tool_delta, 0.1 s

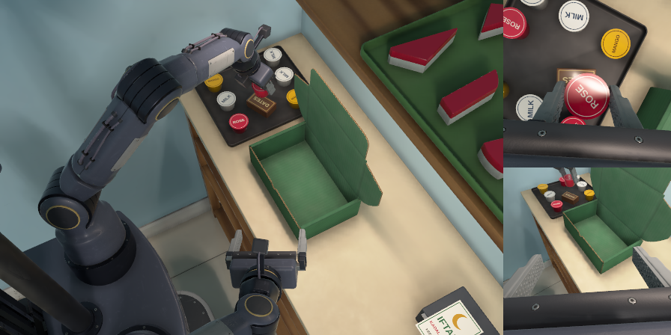R -18 909 401, 11 50 86, 99 -10 -6, 110. L -33 1065 911, 24 93 27, 74 0 -67, 52. Base. Camera 1194, -5 85 52, 100 6 0

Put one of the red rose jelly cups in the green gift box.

R500500500500500500500 L478546491498500507498 B500500500
